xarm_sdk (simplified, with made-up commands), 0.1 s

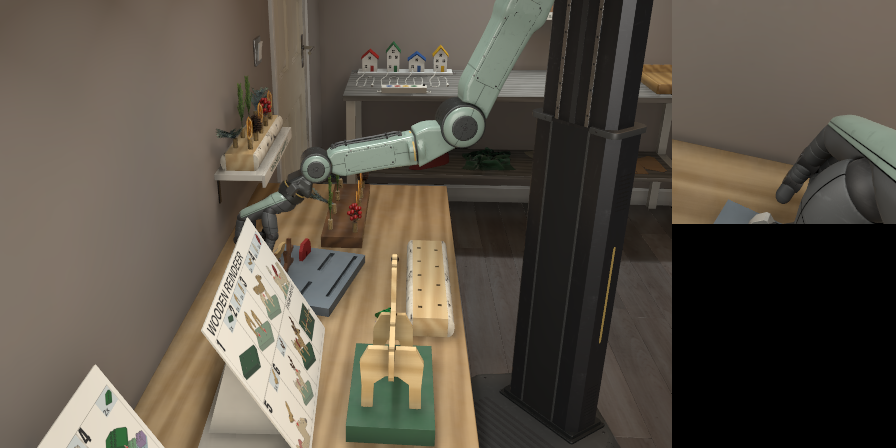R 669 -267 86, 27 21 -94, 63 -78 0, 11, tips 20 35 149, 21 77 150, 8 53 90, -13 49 80. Base. Camera 1293 1110 834, -48 -78 -41, -85 53 -2
arm.set_servo_cartesian([668.6, -267.1, 86.4, 179.8, -20.2, 38.8])
arm.set_gripper_position(84)
arm.move_thumb(19.7, 34.6, 149.0)
arm.move_index(21.0, 77.5, 149.7)
arm.move_middle(7.9, 52.7, 89.9)
arm.move_ring(-13.4, 48.6, 79.9)
base.move(0.0, 0.0, 0.0)

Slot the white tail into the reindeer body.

arm.set_servo_cartesian([669.4, -265.2, 69.7, 179.6, -19.7, 38.8])
arm.set_gripper_position(85)
arm.move_thumb(19.9, 34.0, 148.2)
arm.move_index(20.4, 77.3, 149.8)
arm.move_middle(7.9, 52.8, 90.0)
arm.move_ring(-13.4, 48.6, 80.0)
base.move(0.1, 0.0, 0.0)
